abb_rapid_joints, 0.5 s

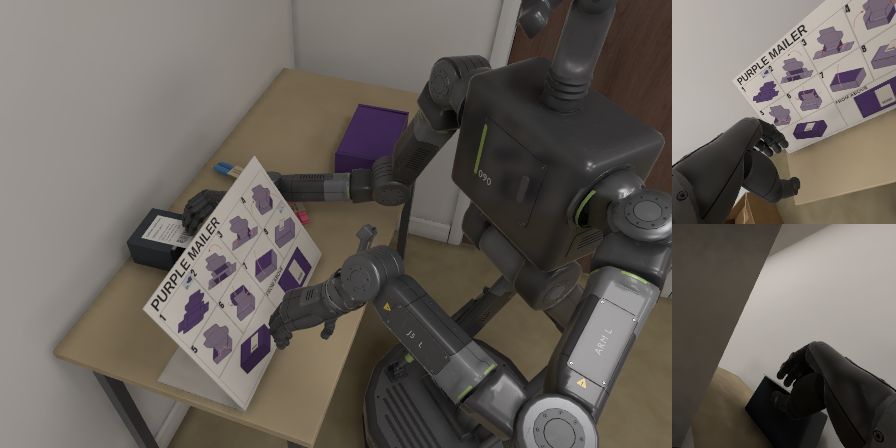R joints 11 16 27 68 117 -47 -106, 554 -407 857, 86 22 -47, 45 11 88, 16, tips 15 30 124, 21 63 125, 4 59 125, -12 62 121, -28 61 109. L joints 70 31 -72 111 51 -74 41, 460 19 974, 0 0 -100, -82 58 0, 47, tips 15 -16 124, 21 -78 126, 4 -77 125, -12 -79 122, -27 -80 109. Torso joints 329. Base. Camera 653 507 1769, -32 -62 -71, -90 44 1
T_ROB_R: MoveAbsJ [10.9,15.9,26.6,68.5,117.4,-46.7,-106.2], vmax, fine, tool0;
T_ROB_R: g_MoveTo 16.0;
T_ROB_R: Set_thumb [15.3,30.3,124.0];
T_ROB_R: Set_index [20.9,63.2,124.9];
T_ROB_R: Set_middle [3.8,59.3,125.3];
T_ROB_R: Set_ring [-12.5,62.1,121.4];
T_ROB_R: Set_little [-27.6,61.5,109.3];
T_ROB_L: MoveAbsJ [69.7,30.8,-72.0,110.6,51.0,-73.8,41.1], vmax, fine, tool0;
T_ROB_L: g_MoveTo 46.8;
T_ROB_L: Set_thumb [15.1,-15.8,124.2];
T_ROB_L: Set_index [20.8,-77.9,125.5];
T_ROB_L: Set_middle [4.0,-77.4,125.4];
T_ROB_L: Set_ring [-12.2,-78.6,121.8];
T_ROB_L: Set_little [-27.4,-80.5,109.4];
Set_torso [329.1];
Set_base [0.0,0.0,0.0];

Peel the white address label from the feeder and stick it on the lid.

T_ROB_R: MoveAbsJ [12.5,15.6,26.3,66.9,117.0,-46.3,-107.0], vmax, fine, tool0;
T_ROB_R: g_MoveTo 5.8;
T_ROB_R: Set_thumb [15.4,36.8,124.1];
T_ROB_R: Set_index [20.9,56.9,125.0];
T_ROB_R: Set_middle [3.8,56.0,125.4];
T_ROB_R: Set_ring [-12.5,53.0,121.4];
T_ROB_R: Set_little [-27.7,53.3,109.3];
T_ROB_L: g_MoveTo 46.3;
T_ROB_L: Set_thumb [14.4,-15.9,124.0];
T_ROB_L: Set_index [20.8,-78.1,125.5];
T_ROB_L: Set_middle [4.0,-77.8,125.1];
T_ROB_L: Set_ring [-12.2,-78.4,121.7];
T_ROB_L: Set_little [-27.4,-80.3,108.7];
Set_base [-0.2,-0.1,0.0];
